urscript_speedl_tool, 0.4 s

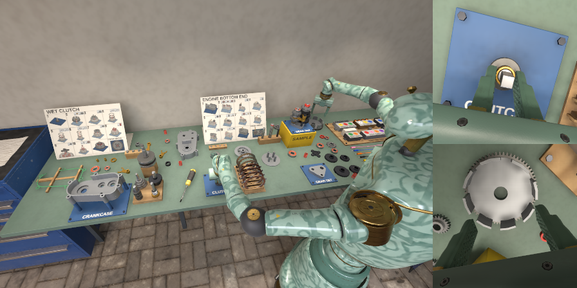R 703 756 1165, 0 100 1, 87 0 -48, 75. L 9 824 644, -6 94 33, 99 0 16, 22. Base. Camera 865, 0 67 75, 100 1 0

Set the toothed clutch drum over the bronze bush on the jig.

speedl(in_tool([0.019, -0.014, 0.112, 0.00, 0.00, 0.00]), a=5) # right
rq_move(81) # right
speedl(in_tool([0.011, 0.001, -0.053, 0.01, 0.01, 0.00]), a=5) # left
rq_move(178) # left
set_base([0.000, 0.000, 0.000])
